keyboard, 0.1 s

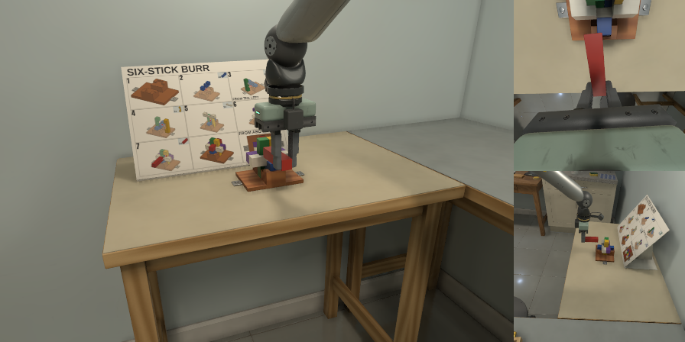R 50 244 668, -1 100 0, 93 1 37, 23. Camera 335, -1 37 93, 100 3 0

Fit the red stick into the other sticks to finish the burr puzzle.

> f6 w6 e1 x10
